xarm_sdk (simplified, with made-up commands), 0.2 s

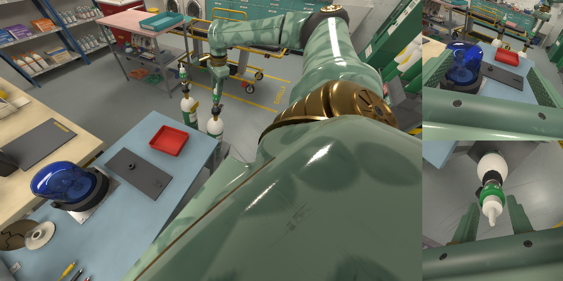R 418 -506 187, 0 0 -100, 90 -43 0, 41. L 426 266 238, 41 -91 -7, -91 -42 4, 110. Base. Camera 88 -56 577, 36 -45 -82, -78 -63 0
right.set_servo_cartesian([418.2, -506.2, 186.7, 179.9, -0.4, 64.6])
right.set_gripper_position(318)
left.set_servo_cartesian([425.7, 266.1, 238.4, 151.3, -85.4, -36.8])
left.set_gripper_position(850)
base.move(0.0, 0.0, 0.0)

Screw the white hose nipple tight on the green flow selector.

right.set_servo_cartesian([418.1, -506.6, 186.6, 179.9, -0.4, 87.7])
right.set_gripper_position(312)
left.set_servo_cartesian([425.7, 266.3, 238.3, 151.4, -85.4, -36.9])
base.move(0.0, 0.1, 0.0)
